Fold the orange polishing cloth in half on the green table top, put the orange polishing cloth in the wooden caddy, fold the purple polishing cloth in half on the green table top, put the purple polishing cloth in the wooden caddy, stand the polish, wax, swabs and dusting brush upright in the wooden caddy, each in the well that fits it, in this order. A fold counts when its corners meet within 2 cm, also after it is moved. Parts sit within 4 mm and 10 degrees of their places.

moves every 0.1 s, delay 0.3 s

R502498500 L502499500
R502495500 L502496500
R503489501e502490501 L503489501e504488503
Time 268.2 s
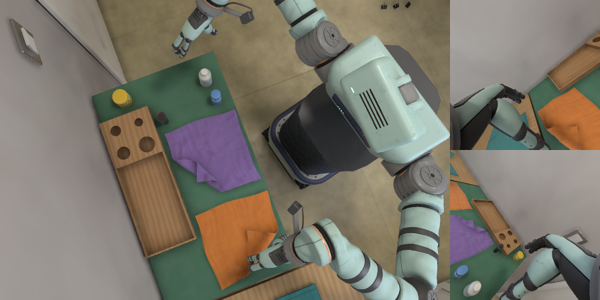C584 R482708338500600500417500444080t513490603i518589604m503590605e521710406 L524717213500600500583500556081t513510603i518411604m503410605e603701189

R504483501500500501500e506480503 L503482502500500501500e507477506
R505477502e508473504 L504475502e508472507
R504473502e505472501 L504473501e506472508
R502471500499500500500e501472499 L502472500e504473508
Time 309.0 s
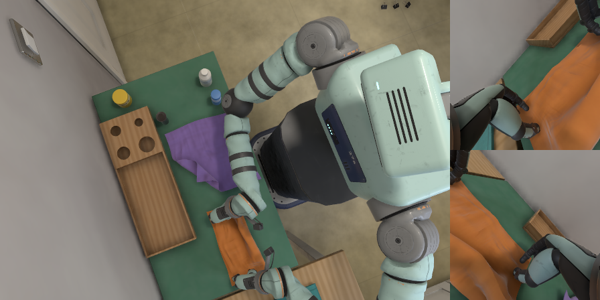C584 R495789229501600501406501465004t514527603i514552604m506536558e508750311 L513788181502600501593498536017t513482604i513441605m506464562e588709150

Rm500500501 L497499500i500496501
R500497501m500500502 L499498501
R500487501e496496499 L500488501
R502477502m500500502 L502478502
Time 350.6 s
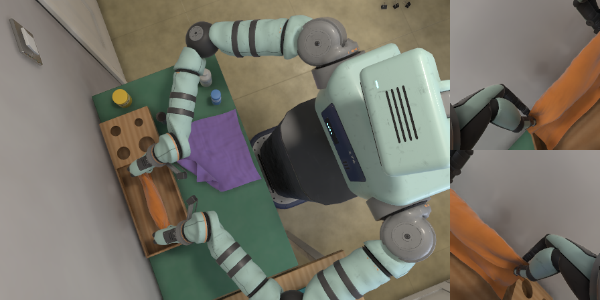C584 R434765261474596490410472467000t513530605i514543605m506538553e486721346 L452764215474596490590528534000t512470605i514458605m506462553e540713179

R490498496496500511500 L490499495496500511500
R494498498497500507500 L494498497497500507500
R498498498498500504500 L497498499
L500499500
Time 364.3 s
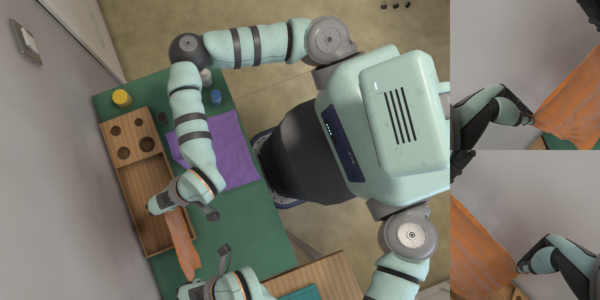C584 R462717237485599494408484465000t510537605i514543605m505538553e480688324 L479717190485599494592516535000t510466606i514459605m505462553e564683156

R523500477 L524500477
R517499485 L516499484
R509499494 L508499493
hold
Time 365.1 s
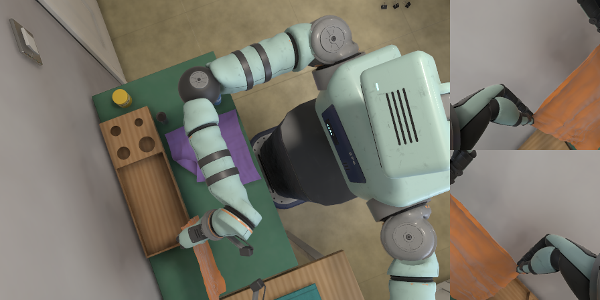C584 R477719221484599494408483465000t510537605i514543605m505538553e486685304 L494719174485599495592516535000t510466605i514459605m505462553e589681149

L501498502
hold
hold
hold
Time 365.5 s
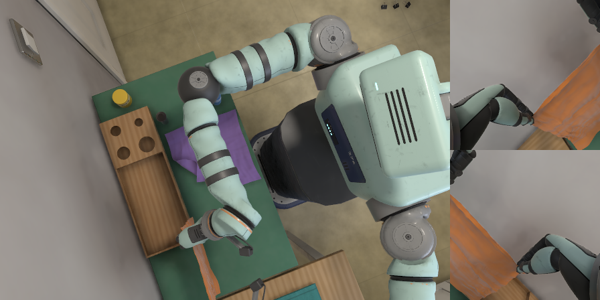C584 R478718220484599494408483465000t510537605i514543605m505538553e486685304 L494719174485599495592516535000t510466605i514459605m505462553e589681149

hold
hold
hold
hold
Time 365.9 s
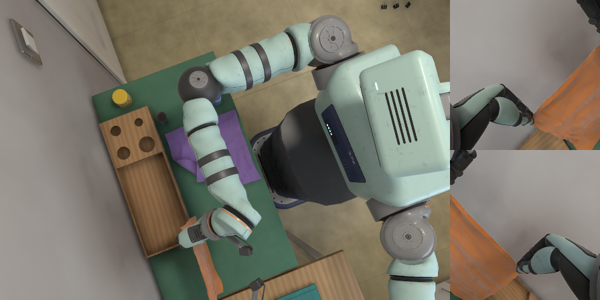C584 R477718221484599493408483465000t510537605i514543605m505538553e486685304 L494719174485599495592516535000t510466605i514459605m505462553e589681149

L501498502
hold
hold
hold
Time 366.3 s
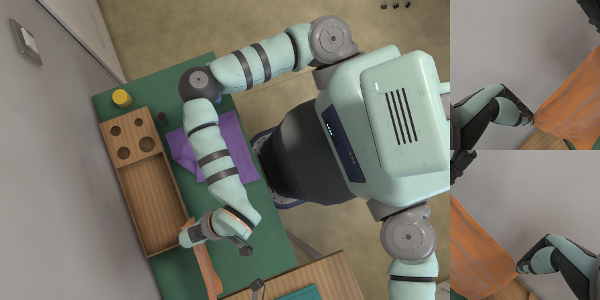C584 R477718221484599494408483465000t510537605i514543605m505538553e486685304 L494719174485599495592516535000t510466605i514459605m505462553e589681149

hold
hold
hold
hold
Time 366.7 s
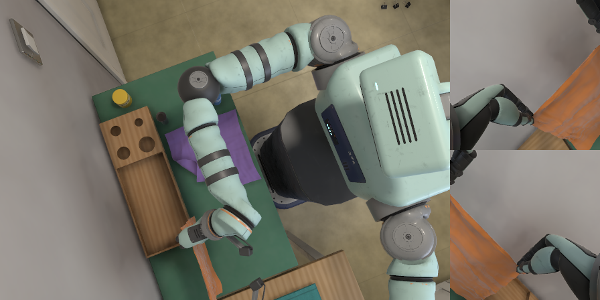C584 R477718221484599494408483465000t510537605i514543605m505538553e486685304 L494719174485599495592516535000t510466605i514459605m505462553e589681149

R504508504 L505507504499500501500
R509518506501500500500 L510517507
R517520508501500498500 L517519508500500498500
R523518510502500496500 L523518510501500496500
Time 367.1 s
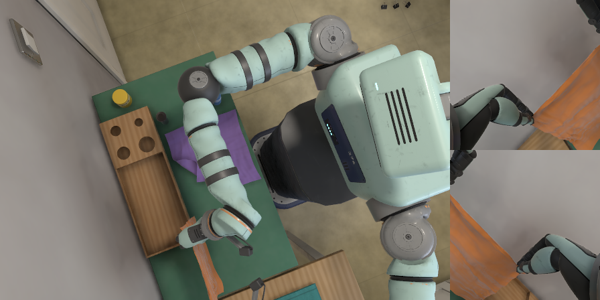C584 R478719221484598493408483465000t510537605i514543605m505538553e486685304 L494719174484599495592517535000t510466605i514459605m505462553e589681149

R526518511502500495500 L526517511502500495500
R527518511502500494500 L526518511503500494500
R526519512503500494500 L526520512503500493500
R526521512503500493500e501511497 L526522512502500493500
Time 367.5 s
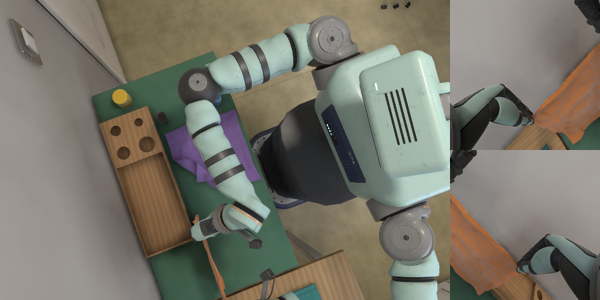C584 R485728224488599496407487465000t510537605i514543605m505538553e485688304 L503728178488599495593513535000t510466605i514459605m505462553e593682149

R527523511503500492500 L527523511502500493500
R527525511503500492500 L527524511503500492500
R526526511503500492500 L526527511504500491500
R524528511503500491500 L524528510503500491500
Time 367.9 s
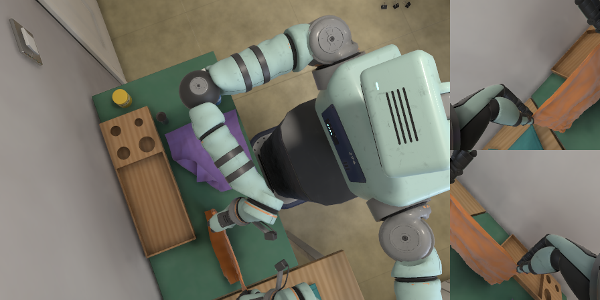C584 R497738229497600499407497464000t510537605i514543605m505538553e485691304 L514738182497600499593503535000t510466605i514459605m505462553e597683149

R519529509503500491500 L519528508503500492500e496507500
R512529506504500491500 L513529506503500491500
R505530503504500491500e502529504 L505530504504500490500
R498529500504500490500e503532506 L497529500504500490500
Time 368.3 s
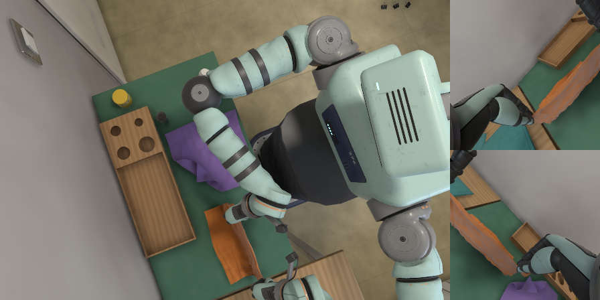C584 R509751233510599504407511465000t510537605i514543605m505538553e486696302 L526751186510599504593490535000t510466605i514459605m505462553e600685148

R484522496503500490500 L484522495503500491500
R473515491503500491500 L474515491503500491500
R470514490503500493500 L471514490503501492500
R471516490502500494500 L472515490502500493500
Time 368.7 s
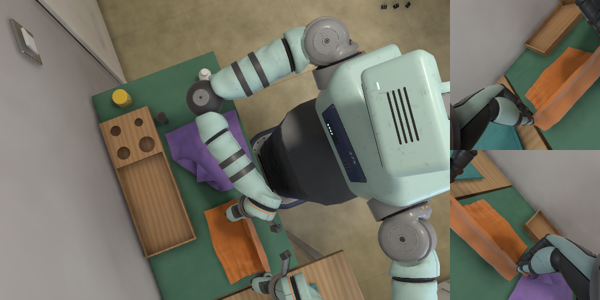C584 R510764233525596510410527466000t510537605i514543605m505538553e487708304 L527764187524597509590474534000t509466605i514459605m505462553e595691148

R475518491501500494500 L475517491502500495500
R478519493501500495500 L479519493502500496500
R483517495501500497500 L483518495501500497500
R487513496500500498500 L487514496500500498500
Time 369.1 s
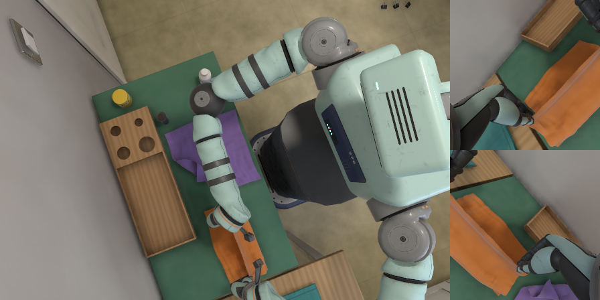C584 R497772229536592514414539467000t510537605i514543605m505538553e489715304 L514772182536592514586461533000t509466605i514459605m505462553e582697149

R493507498 L494507498
R498501501
hold
hold
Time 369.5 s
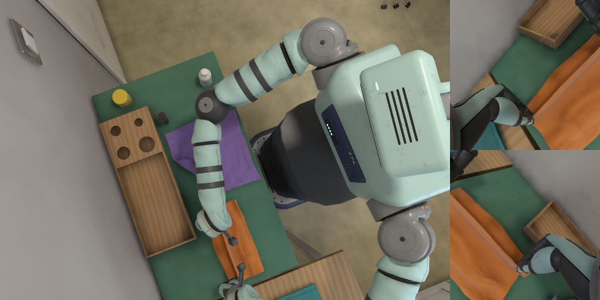C584 R490779226541590516416544468000t510537605i514543605m505538553e492720302 L507779179541590516584456532000t509466605i515460605m505462553e574704152

hold
hold
L500498501
R500498502 L499498501
R500498502
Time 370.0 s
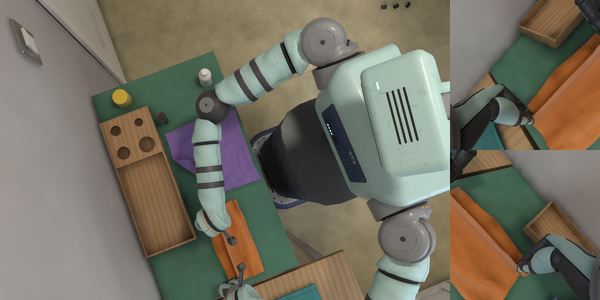C584 R490779226541590516416543468000t510537605i514543605m505538553e492721302 L507779179540590515584457532000t509466605i515460605m505462553e574704152

hold
hold
R497504501500500499500 L498504501500500499500
R494510500501500499500 L496510501500500498500
R493513499501501498500 L494513501501500498500
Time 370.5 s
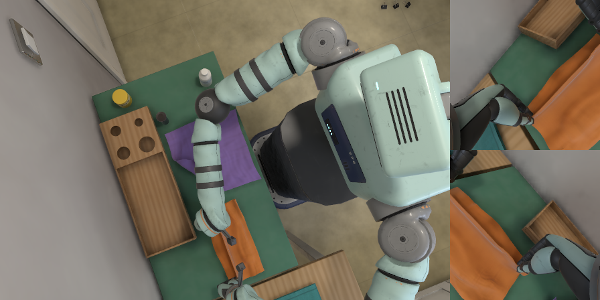C584 R490779226541590516416543468000t510537605i514543605m505538553e492721302 L507779179540590515584457532000t509466605i515460605m505462553e574704152

R493513499 L493513500
R494511500500500499500 L495512500500500499500
R496509500500500499500t504515495 L496509501500500498500
R497504501t503509497i501492497m500500502 L498505501t504489497i501506498m500500502
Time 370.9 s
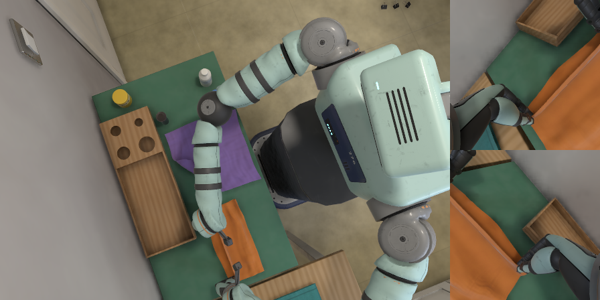C584 R488783226543589516417546469000t510537605i514543605m505538553e493722300 L505784179543589516583455531000t509466605i515460605m505462553e571707154

Rt503498499i500502499m500499506 Lt504500499i500496500m500500505
Rt503490500i499509500m500499505 Lt503507499i498488501m500501509
Rt503489499i499510500m500499507 Lt504508499i498486501
Rt503489499i499509500m500500502 Lt504508499i498487499
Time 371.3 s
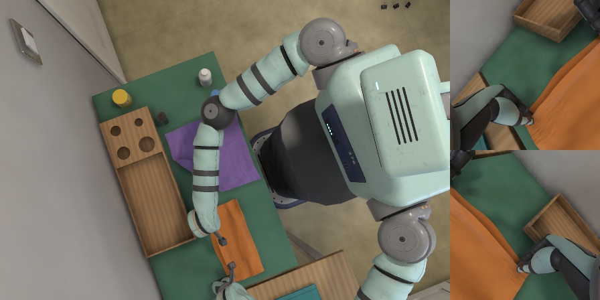C584 R485788225544588517417547469000t510537605i514543605m505538553e495724299 L503788179545588517582452531000t509466605i515460605m505462553e568710156

R501499501t501495499i499505500m500500502 Lt501504499i498488499m500500502
Rt500499500m500500502 Lt500501500i498489500
Ri499504501m500500502 Li498490501
hold
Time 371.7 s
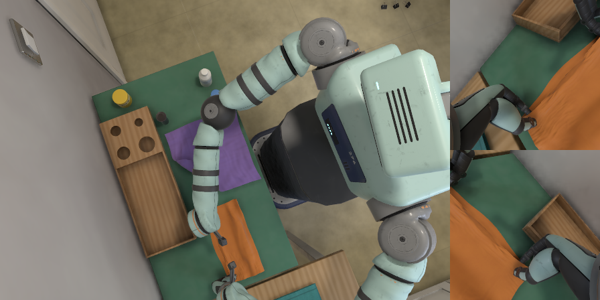C584 R485788225544588517417547469004t513527604i513551605m505536561e495724299 L503788179544588516582453531003t513473604i514452604m505463562e568710156

Li498491502
Ri499505501 Li498491503
hold
Ri499505502 Li498491503
L500500500500500501500
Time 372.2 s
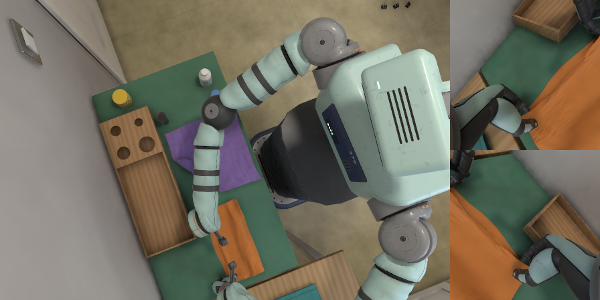C584 R486788225544588516417547469005t513526604i513551604m505537562e495724299 L503788179544588516582453531006t513474604i513448603m505463562e568710156

R500499501499500503500i499506502 L501500500499500504500i498490503
R500499501497500507500 L501500501497500507500
R500499502496500512500 L501499501495500511500i498489503
R500499502495500515500 L501499500494500514500
R500499502494500516500i499506501 L501500500494500516500i498488502
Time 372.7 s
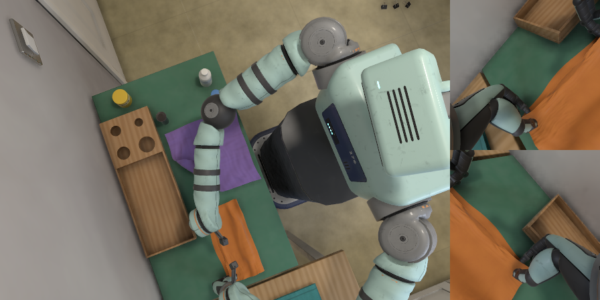C584 R485788225541590515416544469005t513526604i513551605m505537562e495724299 L503788179541590515584457532005t513474604i513449605m505463562e569710155

R499499501494500515500 L501500500494500516500
R497499499494500513500 L497499500495500514500
R493499498495500512500i500501499 L492499498496500512500
R490498498496500510500i500497499 L490498497496500510500i499494500
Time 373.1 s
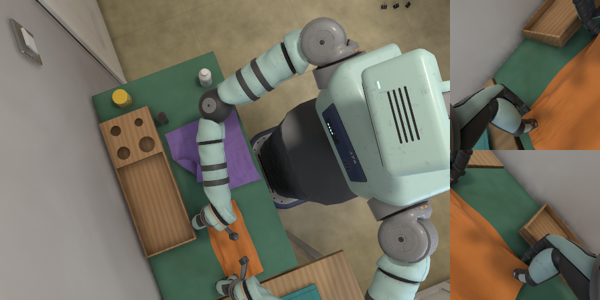C584 R485788225520598508408522466007t513526604i513554606m505537562e493725303 L503788179521598507591478534006t513474604i513447606m505463562e576711153

R491494498497500509500i501496499 L491495498497500509500i500497500
R496483500 L496484500498500506500i501504499
R504474503t500496500i500502500 L504474503t500502500
R519476508t500492500i500507500 L518475509t500508500i501499499e510483494
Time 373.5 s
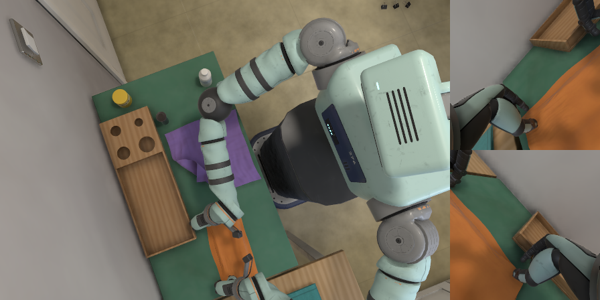C584 R481788224503600501406504465007t513526604i512555606m505537562e493726305 L499787177504600501594496535011t513474604i511439607m505463563e580714152

R534483514 L533482514i500497499e519484493
R542488517e499501504 L541487516e524487494
R546490518500500500500e501503501 L544490517t500502500
R545491518e503505499 L544491518
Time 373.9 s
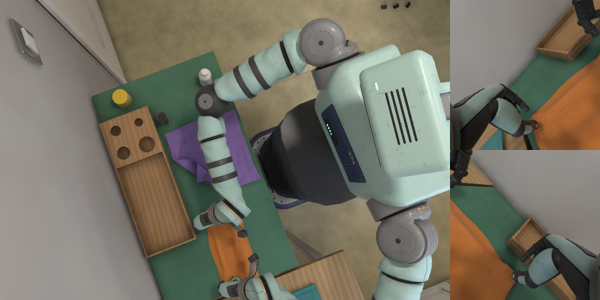C584 R485779225500600500406500465013t513521604i513558605m505537562e491724306 L503779179500600500594500535014t513478605i513441606m505463562e584710150

R541493516e504505496 L541492517
R532494513 L532494513
R523496509 L522496509
R512498505 L511497505
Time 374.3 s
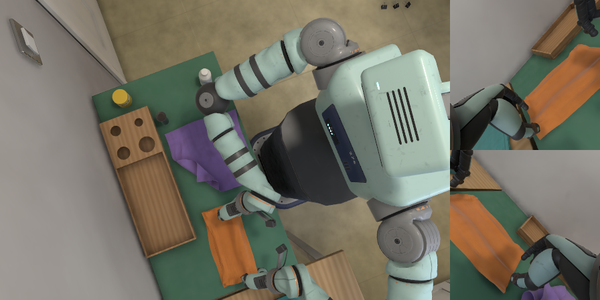C584 R504775232500600499406500465017t513518604i513560605m505537562e491725308 L522775186500600500594500535018t513482605i513439605m505463562e595704148

hold
hold
hold
R497504500500500501500 L496504499500500501500
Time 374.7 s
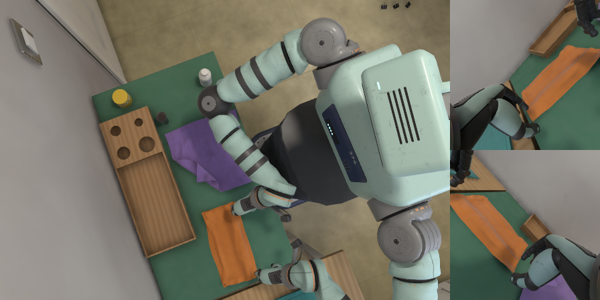C584 R512774235500600500406500465017t513518604i513560605m505537562e492726306 L530774189500600500594500535018t513482605i513439605m505463562e601702148

R492510499499501502500 L490511496499501502500
R489515498499502502500 L486516493499502502500
R488519498499502502500 L485519491499503502500
R491519498 L489519494
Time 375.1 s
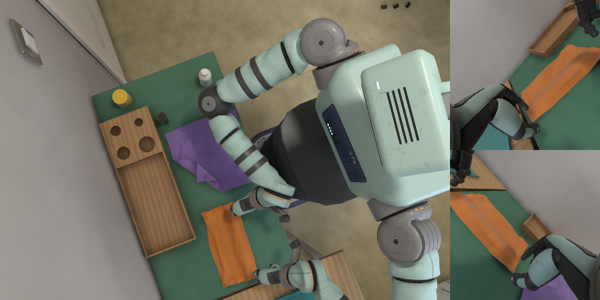C584 R511775235499600500406499465017t513518604i513560605m505537562e493727306 L528775188499600500594501535018t513482605i513439605m505463562e600702148

R495516499500501501500 L495517498
R499514501 L499514500
R501512502 L501511501
R501506502499500500500 L500506501
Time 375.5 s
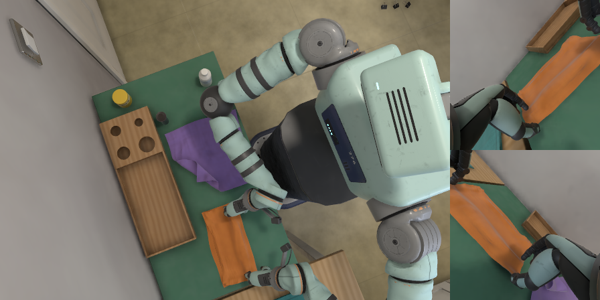C584 R506784233497600499405497468017t513518604i513560605m505537562e494730307 L523784185498600499595503532018t513482605i513439605m505463562e598708149

R500501501t500502500i500497500 Lt500496500i500503500
Rt500505500i500495500 L499499501t500494500i500505500
R499499500i500495500 L498499500i500505500
R498499500t500504500i500495500 L498499500t500495500i500506500
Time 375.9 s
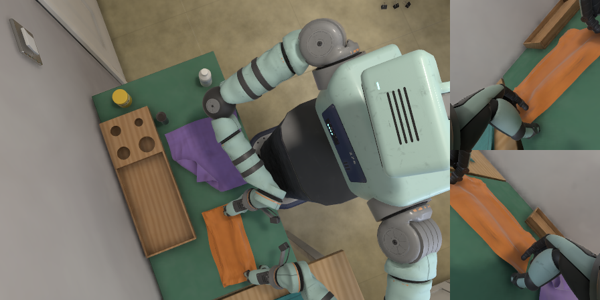C584 R506788234497600499405497468017t513518604i513560605m505537562e495732307 L522789185497600499595503532018t513482605i513440605m505463562e597712149

R497498500t500503500i500495500 L498499500t500495500i500506500
Rt500503500i500495500 L498499500t500496500i501506500
R498499501t500503500i500494500 Lt500495500i501507500
R498499500t500503500i500494500 L499499501t500495500i501507500
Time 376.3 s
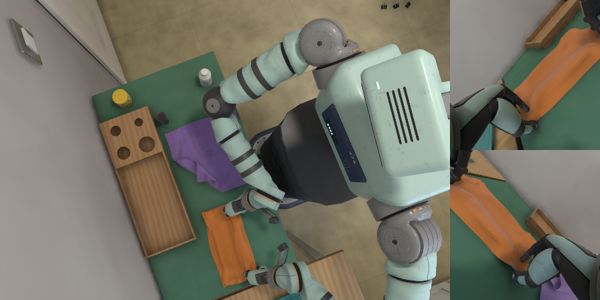C584 R505789233497600499405497468010t513523604i513554606m505537562e495732307 L521789184497600499595503532010t513476605i513444606m505464562e597713149

R498498500t500504500i501494500 L498499501t500495500i501508500
R498499501t500504500i501494499 L498500500t500494500i501509499
R498499501t500504500i501493499 L498500500t500493499i501509498
R498499500t500505500 L498500500t500497499i501509497
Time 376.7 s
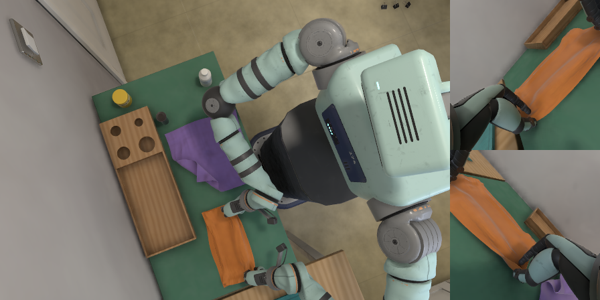C584 R504788233497600499405497468003t513526604i513548606m505537562e495732307 L520788184497600499595503532002t513472605i513450607m505464562e596713149

R498498500t500506500i501495499 L498499500t500492498i501508498
R498497500t500504499 L498498500t501487496i502510496m500500498
Rt500507498i501494498 Lt501483494i502512495m500500497
R500498501t500512496i501491496m500500497 L500498501t502485495
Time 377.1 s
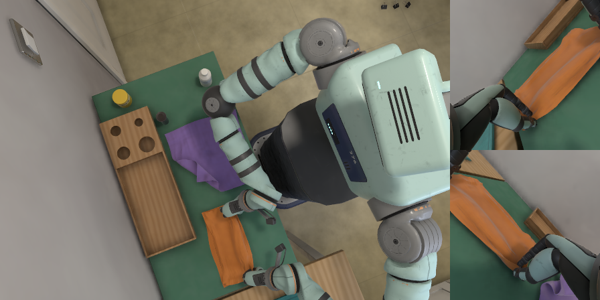C584 R503788233497600499405497468000t513528605i514543606m505537562e495732307 L520788184497600499595503532000t512472606i514457605m505464562e595713149

Rt501514495i502488495 Lm500500497
hold
R501497501t501513496m500500497 L501497501m500500497
R499490501 L500491501
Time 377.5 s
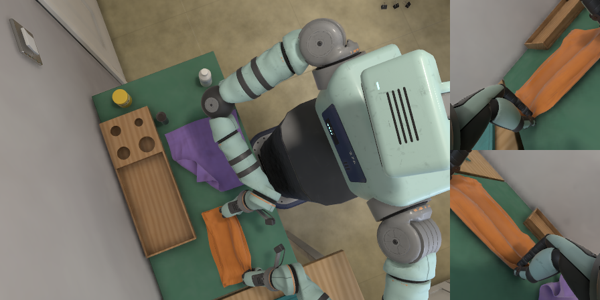C584 R503788232497600499405497468000t513530605i514541605m505537561e495731307 L519788183497600499595503532000t512470605i514457605m505463560e595713149

R498484500m500500497e495490498 L498484500m500500497e498488498
R498482500m500500497 L497482500e497488498
R498484500 L497484501m500500498e499491498
R499490501m500500498 L499490501m500499498e499494499
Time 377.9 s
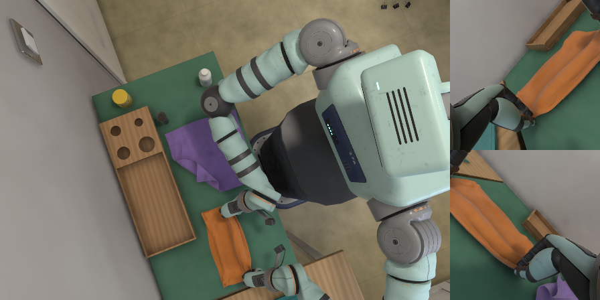C584 R502785232497600499405497468000t513530605i514541605m505537557e494731307 L519786183497600499595503532000t512470605i514457605m505463556e595712149

R500496501m500500498
Rm500501498 L500498501
L500498501
Lm500500499
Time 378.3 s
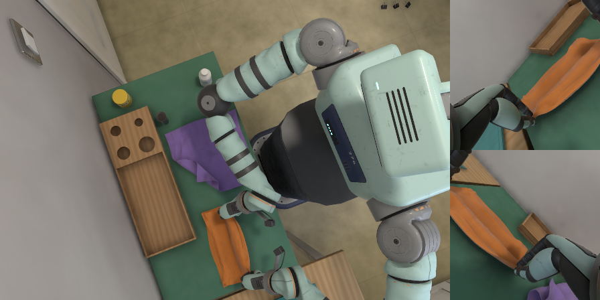C584 R501780232497600499405497468000t513530605i514541605m505537555e492727307 L518781183497600499595503532000t512470605i514457605m505463554e595707149

hold
R499493501 L500492501
R498482500500499499500 L498482500500499500500
R495473500501498499500 L496472500500498499500
R492466500501498499500 L493465500500498499500
R487464501500498500500 L487463501500498501500
